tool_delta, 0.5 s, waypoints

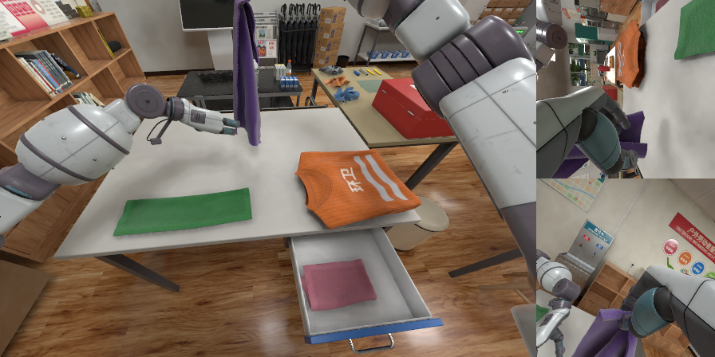R -77 33 640, -47 88 0, -88 -47 -1, 0, tips 22 49 153, 29 68 155, 6 64 154. L -162 369 573, 20 62 76, -97 0 26, 42, tips 22 -27 153, 30 -89 155, 6 -89 154. Base. Head -6 49. Camera 1350, 0 75 66, 100 0 0

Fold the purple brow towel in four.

R500500500500500500500t503528488i500482493m501492496 L492499531500500500499t500500500i500500500m500500500 B499500500 E498503
